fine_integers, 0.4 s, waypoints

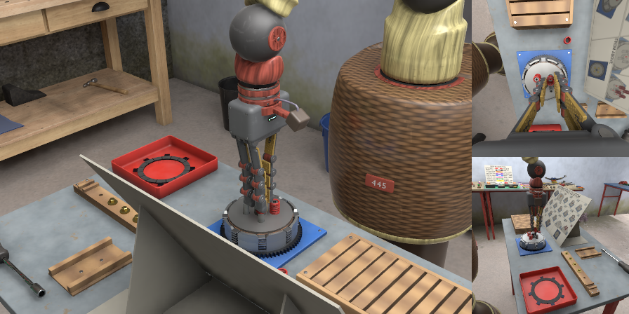R 493 -100 106, -1 0 -100, 99 -17 -1, 17. Camera 1154 331 620, -71 -51 -49, -57 82 -3
49298,-9959,10630,-24005,-20173,53,1661

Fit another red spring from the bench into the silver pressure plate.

49282,-10107,10580,-23995,-20150,26,1166
